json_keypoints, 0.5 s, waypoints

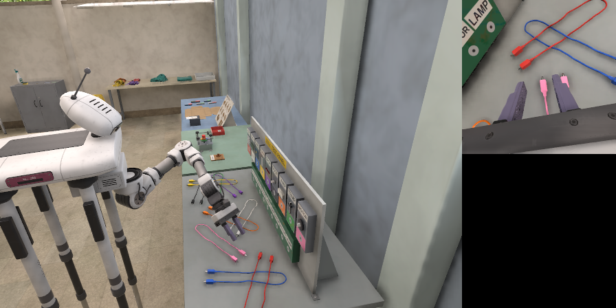R 645 -289 91, 34 -62 -71, -88 -47 0, 42. Base. Camera 375 -1157 879, 26 87 -42, 95 -30 -4
{"arm": {"points": [604.6, -214.0, 175.8, 672.2, -274.2, 91.2, 618.0, -303.3, 90.9]}, "base": [0.0, 0.0, 0.000]}

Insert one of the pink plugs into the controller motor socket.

{"arm": {"points": [616.1, -223.1, 103.9, 674.3, -289.1, 19.3, 634.4, -309.0, 19.2]}}
